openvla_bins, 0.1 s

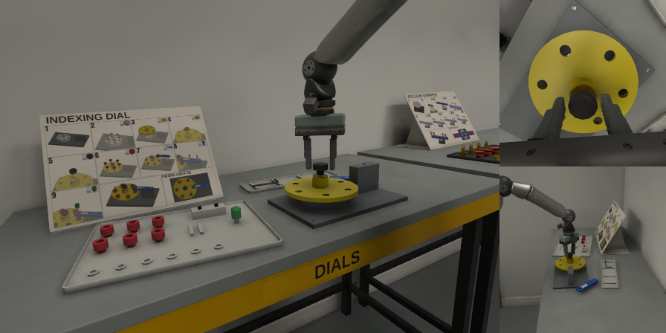R 172 -5 676, 6 98 21, -93 -2 37, 45. Camera 260, -6 -97 -22

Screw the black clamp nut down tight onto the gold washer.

128 128 128 126 95 120 104
